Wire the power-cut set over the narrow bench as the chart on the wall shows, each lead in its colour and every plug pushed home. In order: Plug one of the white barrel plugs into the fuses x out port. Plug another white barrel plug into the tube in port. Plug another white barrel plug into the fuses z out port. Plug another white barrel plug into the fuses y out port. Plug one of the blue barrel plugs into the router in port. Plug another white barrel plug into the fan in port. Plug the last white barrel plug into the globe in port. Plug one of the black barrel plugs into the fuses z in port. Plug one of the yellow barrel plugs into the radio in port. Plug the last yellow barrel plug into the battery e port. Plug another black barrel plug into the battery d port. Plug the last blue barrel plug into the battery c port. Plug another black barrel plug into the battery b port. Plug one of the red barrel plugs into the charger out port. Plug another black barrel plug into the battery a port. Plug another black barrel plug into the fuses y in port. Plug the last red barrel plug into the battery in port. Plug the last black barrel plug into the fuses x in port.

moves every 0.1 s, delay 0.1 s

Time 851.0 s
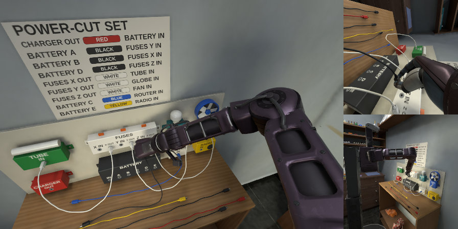C538 R473623346477578558407500463001t513529604i514549605m506538552r492534548l482535543e555548314 E492538

hold
hold
hold
R499500498
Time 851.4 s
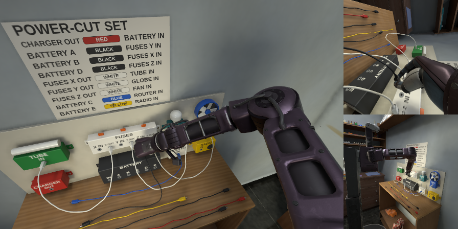C538 R473623346477578558407500463001t513529604i514549605m506538552r492534548l482535543e555549314 E492538

hold
hold
hold
hold
hold
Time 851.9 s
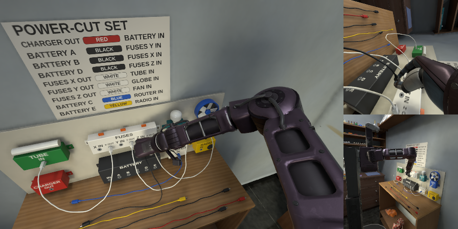C538 R473623346477578558407500463001t513529604i514549605m506538552r492534548l482535543e555549314 E492538

hold
R496500508501503500500
R493499517501506501500
R492499521501507501500
R493499518501505500500
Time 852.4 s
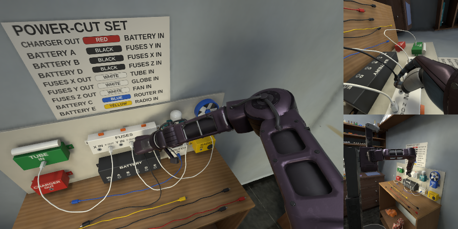C538 R471623352481578560405500470001t513529604i514549605m506538552r492534548l482535543e552550314 E492538

R495499513501503500500
R496499508
R497499506
R497499506
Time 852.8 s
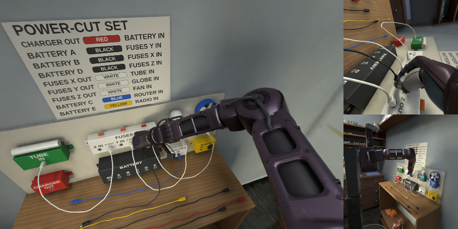C538 R469623356482577561404500471001t513529604i514549605m506538552r492534548l482535543e549550315 E492538

hold
R498499502
hold
R499500501
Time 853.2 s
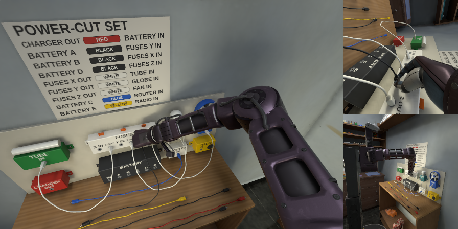C538 R469622357481577561404500471001t514529604i514549605m506538552r492534548l482535543e547549315 E492538

hold
hold
R499501501t501519493i503482492m500500501r500502500
R500501502500499500500t503529486i505472485
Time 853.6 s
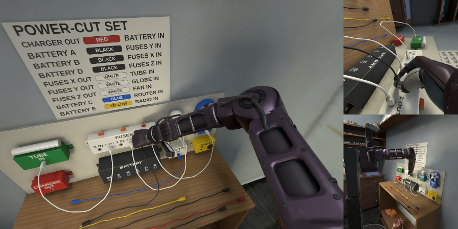C538 R469623357481577561404500471001t514529604i513548604m506538553r492535548l482535543e547549315 E492538

R500501503500497500500t503531484i506470483
R500501505501495500500i506470482r500500499
R499501507501495499500t503531483i506470482r500500499
R499500508500495499500m500500499
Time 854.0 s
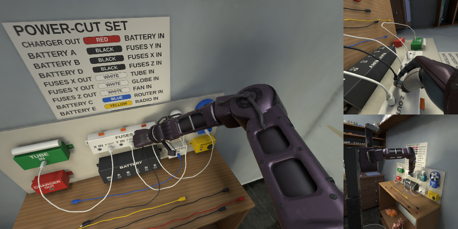C538 R469623358478577560406500465000t514530604i514548605m506538553r492536547l482535543e544547315 E492538

R498500509
R499500510
R499501510501500500500
R500501509501500500500
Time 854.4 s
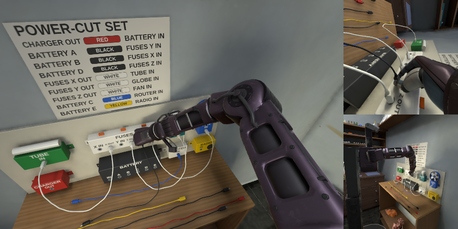C538 R469623360476577559407500463000t515531603i514549605m506538552r492536547l482535543e541546315 E492538

R500501509t501529484i506469481
hold
hold
R499501505501504500500t499525488i505473485
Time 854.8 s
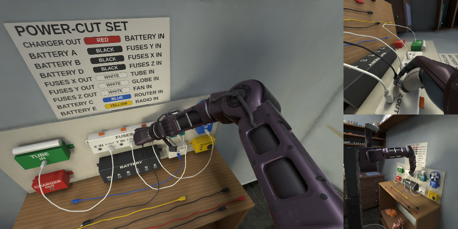C538 R469622360476577559407500463000t515531603i514549605m506538552r492536547l482535543e541546316 E492538

R498501501501506500500t498522490i504475487
R498501498500507500500t498520492i504477489
R498500497500506500500t499519492i503479490
R499500497t499518493i503480491
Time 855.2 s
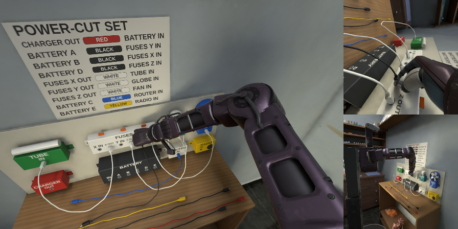C538 R469622358481577561404500471001t512529604i514548605m506538552r492536547l482535543e546548315 E492538

Rt500518493i503482492
R499500498
Rt501517493i502483492
hold
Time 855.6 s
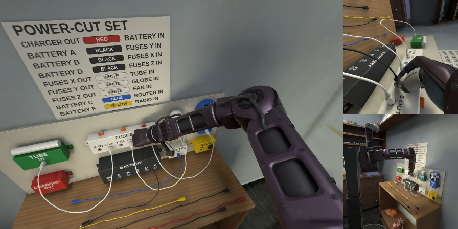C538 R469623358481577561404500471001t512529604i515548605m506538552r492536547l482535543e547549315 E492538

Rt501509497i500491496
Rt500499500i493500500
Rt500497500i493503500
R499500498t501496500i497504500
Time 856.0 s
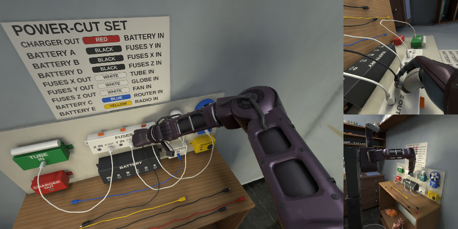C538 R469623358481577561404500471004t511527604i513550605m506538552r492536547l482535543e547549315 E492538

R501496493t501494500i499506499m500500502r500500501l500500501
R505488484t501495501i499506500m500497504r500497503l500500503
R509484469500503500500m500500505r500498505l500499503
R513487453500506500500m500498505r500499503l501498505
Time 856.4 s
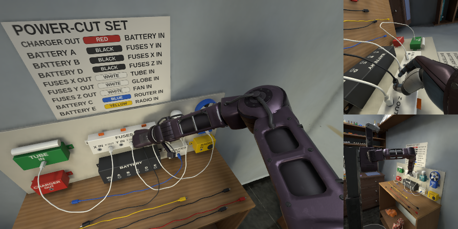C538 R471619352482577561404500472012t512522605i513556605m506536556r492534550l481535545e554549314 E492538

R516493443500509500500t501500500m499500506r500500502l501498503e544527491
R517497441500510500500r500500502l501499502
R516499443500510500500l500500502
R514501448500509500500m500501501r500500502
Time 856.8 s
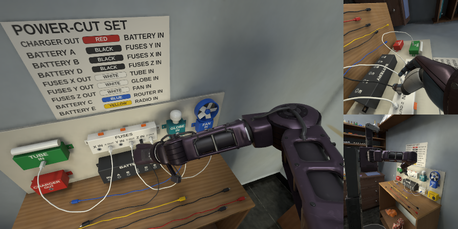C538 R479617327491577563401499486012t513522605i512557605m505536562r492534553l482533549e568559311 E492538

R512502457500507500500m500501501r500500502
R509502465500505500500
R506501477r500500501
Rr500500501
